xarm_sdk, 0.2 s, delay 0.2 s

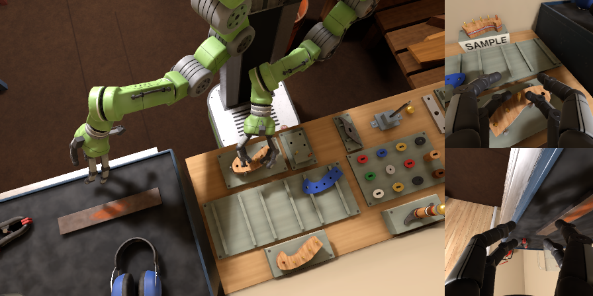R 296 -676 167, 20 -58 -79, 94 34 0, 65, tips 18 -12 146, 18 69 147, -18 52 147, -18 -9 146. L 422 -198 86, 75 -30 -59, -37 -93 0, 60, tips 18 38 147, 18 -38 147, -18 -20 146, -18 20 146. Base. Camera 637 -368 1082, -28 8 -96, 30 95 -1
right.set_servo_cartesian([296.2, -676.2, 167.0, -179.7, 37.9, 109.9])
right.set_gripper_position(441)
right.move_thumb(18.1, -11.9, 146.5)
right.move_index(18.4, 69.5, 146.9)
right.move_middle(-18.4, 52.2, 146.6)
right.move_ring(-18.4, -9.5, 146.5)
left.set_servo_cartesian([421.9, -198.1, 86.2, 179.9, -53.9, -21.5])
left.set_gripper_position(402)
left.move_thumb(18.4, 38.0, 147.0)
left.move_index(18.4, -37.7, 146.6)
left.move_middle(-18.4, -20.2, 146.4)
left.move_ring(-18.4, 19.6, 146.3)
base.move(0.0, 0.0, 0.0)

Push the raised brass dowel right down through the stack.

right.set_servo_cartesian([296.2, -676.3, 166.8, -179.8, 37.9, 109.9])
right.set_gripper_position(438)
right.move_thumb(17.3, -11.9, 146.5)
right.move_index(18.4, 69.7, 146.7)
right.move_middle(-18.4, 52.5, 146.6)
right.move_ring(-18.4, -9.2, 146.4)
left.set_servo_cartesian([464.2, -211.7, 96.7, 181.1, -65.3, -20.0])
left.set_gripper_position(400)
left.move_thumb(18.4, 37.9, 147.0)
left.move_index(18.4, -37.2, 147.0)
left.move_middle(-18.4, -19.5, 145.8)
left.move_ring(-18.4, 19.0, 145.7)
